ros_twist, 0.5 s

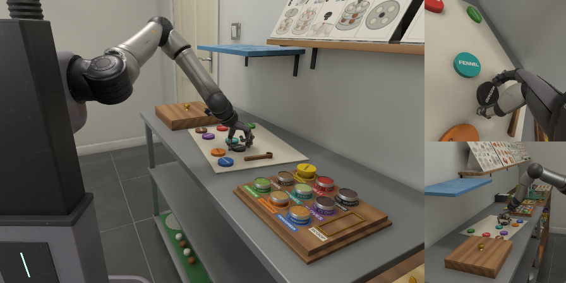R 298 -520 22, 0 0 -100, 45 -90 0, 62, tips 13 2 104, 20 77 105, 5 77 105, -9 34 55. Base. Camera -619 -427 416, 92 1 -38, 1 -100 0

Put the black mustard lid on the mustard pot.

twist: {linear: {x: 0.000, y: 0.000, z: 0.000}, angular: {x: 0.00, y: 0.00, z: 0.00}}
gripper: {position: 0.050}
thumb: {thumb_x: 0.000, thumb_y: 0.014, thumb_z: 0.000}
index: {index_x: 0.000, index_y: -0.016, index_z: 0.000}
middle: {middle_x: 0.000, middle_y: -0.013, middle_z: 0.000}
ring: {ring_x: 0.000, ring_y: 0.000, ring_z: 0.000}
cmd_vel: {linear: {x: 0.000, y: 0.000}, angular: {z: 0.000}}
